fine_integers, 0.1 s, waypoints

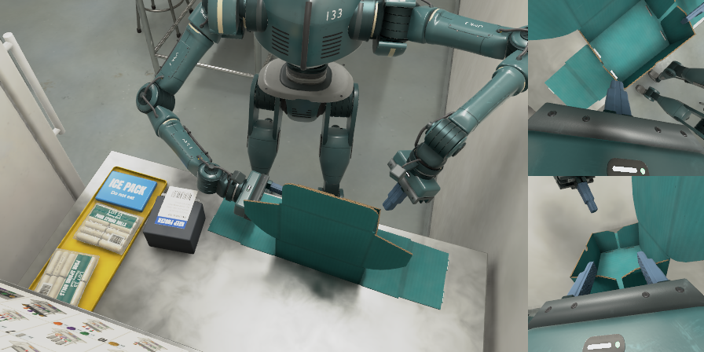R 497 7 97, 20 97 -16, 98 -21 1, 73. L 492 233 163, 16 -31 -94, -89 -46 0, 0. Base. Camera 1072 44 1005, -59 -10 -80, -15 99 -1
49747,659,9683,-14846,-12125,-12746,7285,49190,23330,16321,24955,-15222,4516,0,0,0,0

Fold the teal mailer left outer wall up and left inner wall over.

49769,650,9136,-15038,-12115,-12613,7285,50153,25443,16128,25760,-14070,4716,165,14,6,1
